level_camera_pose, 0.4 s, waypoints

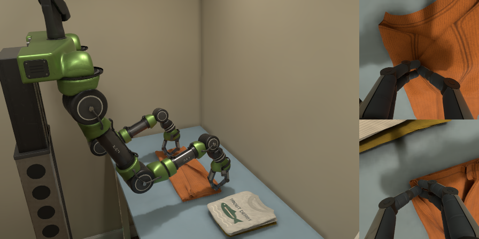R 146 868 1216, -13 99 -5, -98 -14 -15, 0, tips 0 -4 140, 12 6 144, -12 6 144. L -81 860 1520, -13 99 -5, 99 13 1, 0, tips 0 5 141, 12 -6 144, -12 -7 144. Base. Camera 1693, -1 39 92, 100 3 0
R536717554487599495402486485000t500500500i500500500m500500500 L480715630487599495599513501000t500500500i500500500m500500500 B500500500

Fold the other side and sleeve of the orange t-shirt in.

R536717554481598492403480486000t500504498i500496498m500495497 L478715630481598493598519501000t500495498i500505498m500505498
